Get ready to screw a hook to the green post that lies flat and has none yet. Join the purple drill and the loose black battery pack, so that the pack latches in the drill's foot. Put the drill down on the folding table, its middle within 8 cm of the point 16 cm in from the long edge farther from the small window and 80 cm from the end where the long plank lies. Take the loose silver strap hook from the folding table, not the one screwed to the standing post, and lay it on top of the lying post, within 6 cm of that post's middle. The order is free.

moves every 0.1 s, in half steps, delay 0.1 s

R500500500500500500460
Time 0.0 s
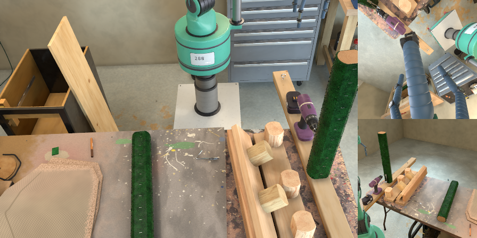C546 R613728602500600500400500507128e529636697

R490506495500498500460
R477518486500498500460
R456536473500496500500
R438552460500492500500
R425560453500490500460
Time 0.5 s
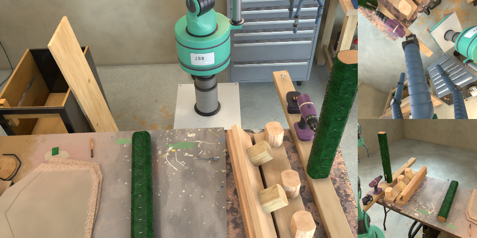C546 R606734599500600500400500504108e528637697

R421564451500490500460
R421564451498490500460
R419568449498490502460
R419566449498490502468
R419566451498490502500
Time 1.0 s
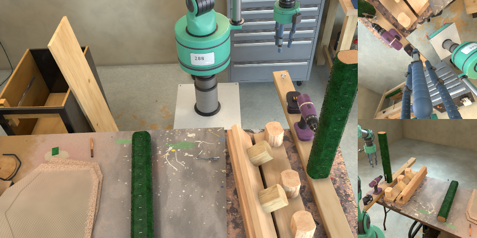C546 R585751585501600500400501495041e524638691

R419566449498490502500
R419564449498490502500
R419566449500490502500
R419566451500490500500
R419566451498490500500
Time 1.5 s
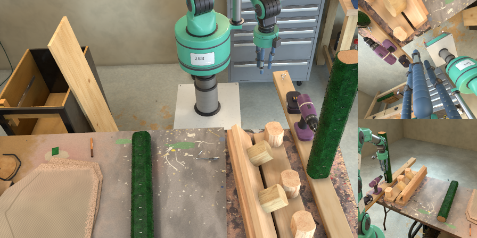C546 R564768572500600501401501485040e521642682

R419568449498490502500
R419566449498490502500
R421566449498490502500
R421564449498490502500
R421568449498490502500
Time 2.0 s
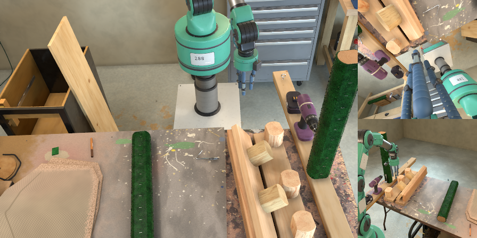C546 R542786559501600501403501476040e516649668

R421572449498490502500
R423572451498490502500
R427574453498490502500
R429580455498490502500
R433584458498492500500
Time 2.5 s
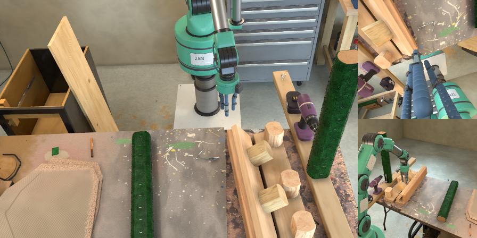C546 R522805547500600501405500468040e511658653

R438590460498492500500
R448596465498492502500
R458600471498494502500
R465602476498494502500
R469600480
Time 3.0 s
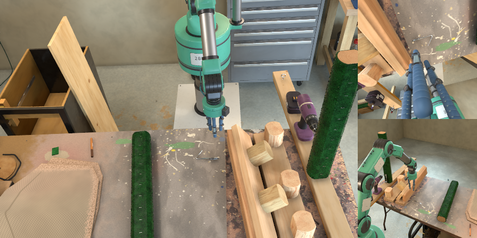C546 R508830538500600501408501461040e504673636

R477582483498496500500
R485558487
R492532494
R496512498
hold
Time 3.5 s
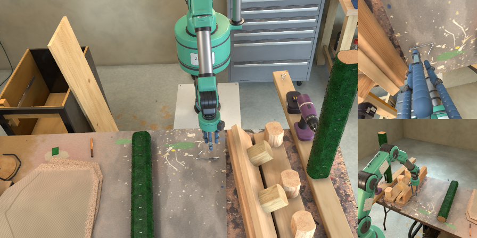C546 R503847535500600501409501459040e502685627

hold
hold
hold
R504514502
R508532503500498500500
R510556503
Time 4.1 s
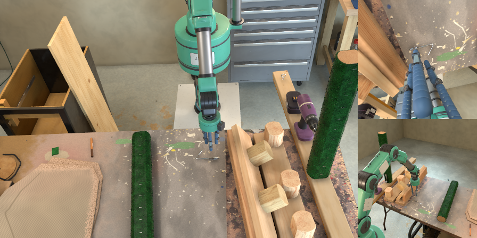C546 R503849535500600500409500459040e502685626

R512568501498498500500
R512580501498498500500
R510582501
R504574500500498500500
R502558500
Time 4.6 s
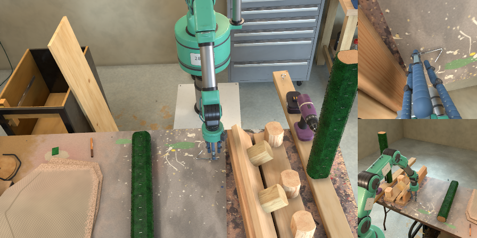C546 R506868535500600501410500457040e503697620

R500536500
R500522502
R500510500
hold
hold
R500504502500500500490
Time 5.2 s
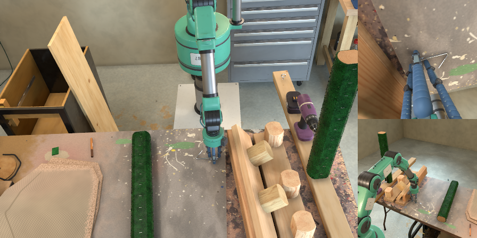C546 R506875535500600500410500457040e504703616

R500504502500500500490
R500504502500500500490
hold
R500504502500500500464
hold
hold
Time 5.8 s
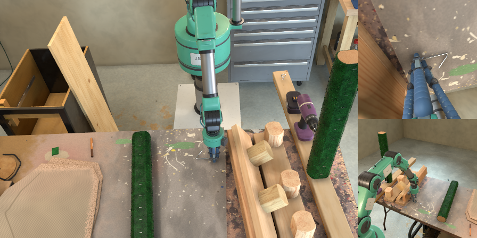C546 R506876535500600500410500457009e504703616

hold
hold
hold
R500480500
R500460500
R500434498
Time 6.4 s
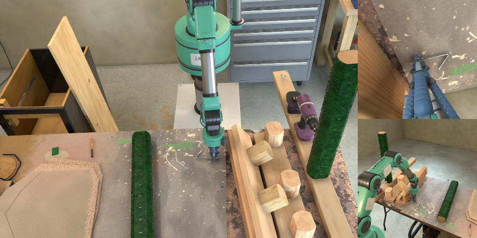C546 R506874535500600500410500457007e504702617

R500428500
R500434500
R500456502
R500478500
hold
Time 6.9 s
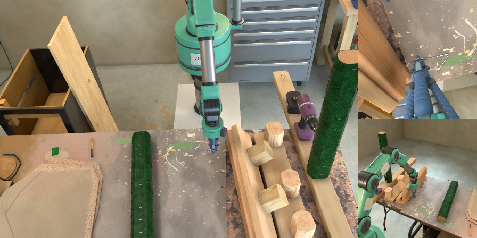C546 R506859535500600500410500457007e503692622

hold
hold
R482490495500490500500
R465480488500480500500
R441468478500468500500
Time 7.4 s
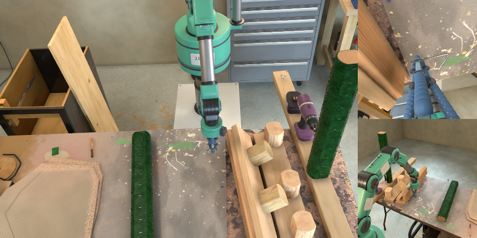C546 R503857534500600500412500452007e503691623

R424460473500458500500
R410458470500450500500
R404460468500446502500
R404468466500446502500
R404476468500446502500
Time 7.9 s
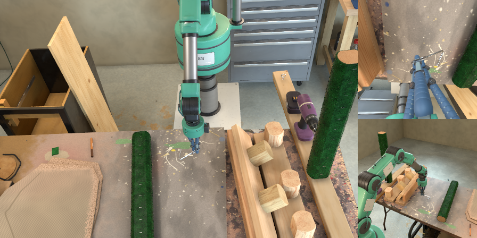C546 R482847527500600500439500420007e492689623

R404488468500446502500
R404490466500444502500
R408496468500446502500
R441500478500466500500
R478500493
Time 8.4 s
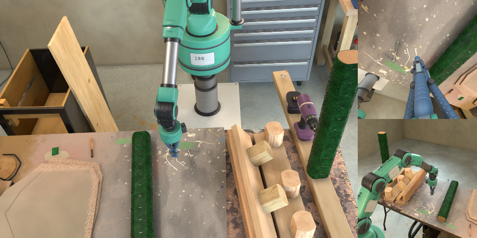C546 R457844519501600500483500401002e479694620

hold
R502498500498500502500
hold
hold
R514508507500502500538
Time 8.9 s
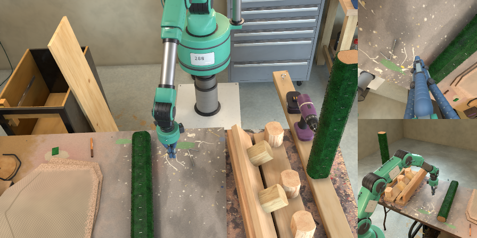C546 R456844518500600500486500401002e478695619

R529516514
R550528525500504500500
R566538530500506500500
R576546535500508500500
R574556535500508500500
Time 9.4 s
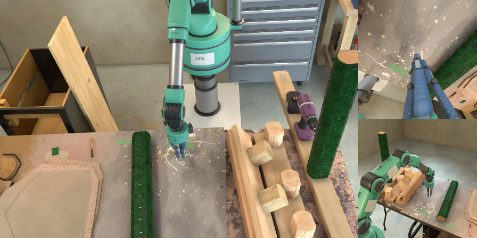C546 R468851523500600500482500402030e482695620

R560568530500506500500
R543580521
R521580511500502498500
R508568505
R500546500
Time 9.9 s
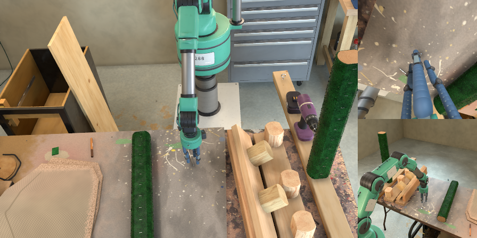C546 R479870529500600500478500403040e489702616

R500528500
R500512500
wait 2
R500504500500500500490
R500504500500500500490
R500504500500500500490
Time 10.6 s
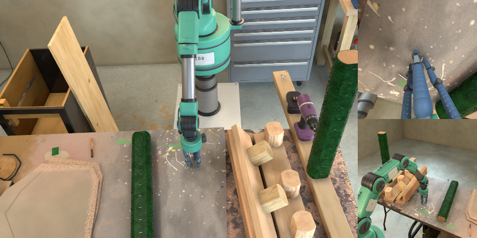C546 R479875529500600500478500403040e489707614

hold
R500504500500500500490
R500504500500498500490
R500502500500500500480
R500502500500500500500
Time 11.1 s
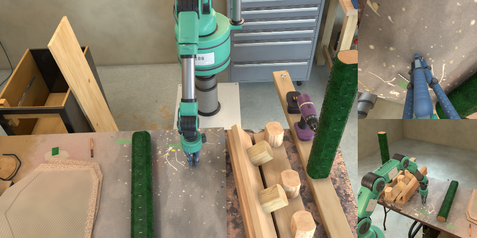C546 R479876529500600500478500402019e489707614

hold
hold
hold
hold
hold
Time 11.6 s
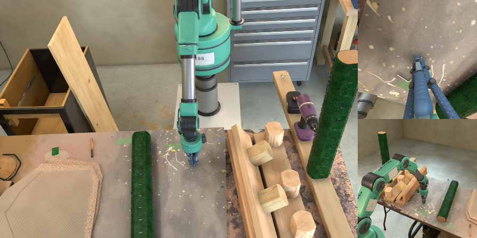C546 R479876529500600500478500403008e489707614

hold
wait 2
R500480500
R500460500
R500434500
R500426500
